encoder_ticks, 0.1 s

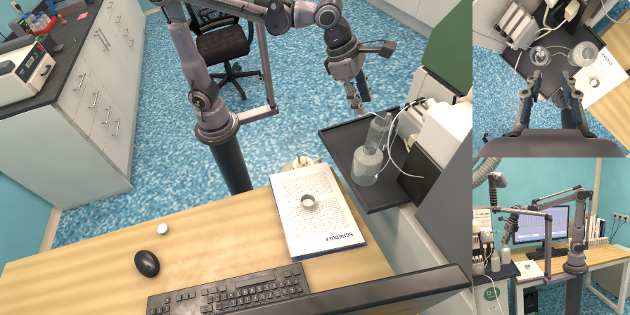R joints -58 0 109 -1 67 17, 247 390 1042, 22 31 -92, 68 -73 -8, 36. Camera 711 71 1506, -66 -4 -75, 19 96 -22
1384,2043,3283,2031,2815,2237,36

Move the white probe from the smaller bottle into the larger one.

1371,2080,3302,2031,2767,2252,33
